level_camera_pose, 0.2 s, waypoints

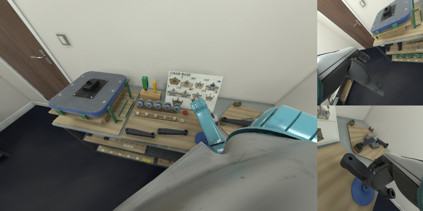R 309 594 365, 0 100 0, 100 0 -7, 27, tips 14 27 124, 22 68 125, 4 68 125. L -538 370 -37, 0 100 0, 56 0 -83, 96, tips 15 12 123, 21 -106 124, 4 -106 125. Base. Head -34 48. Camera 719, 0 74 67, 100 0 0
R577648341500600500600500493027t500500500i500500500m500500500 L366592241500600500556500417096t500500500i500500500m500500500 B500500500 E500500

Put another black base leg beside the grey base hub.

R607648335500600500596500471012t503523492i499484495m500492497 L366593241
